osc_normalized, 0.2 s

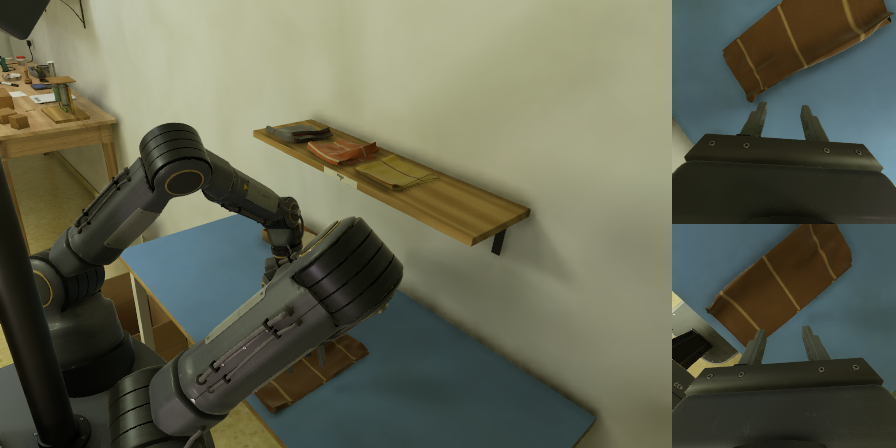R 381 -113 84, 24 6 -97, 83 -53 18, 52. L 483 37 83, 7 -26 -96, -84 51 -20, 49. Base. Camera -75 -664 784, 60 64 -48, 75 -66 6

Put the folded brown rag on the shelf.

[0.066, -0.055, -0.017, 0.049, 0.053, 0.197, 0.06, -0.059, -0.022, -0.017, -0.008, 0.075, 0.179, 0.02, 0.000, 0.000, 0.000]
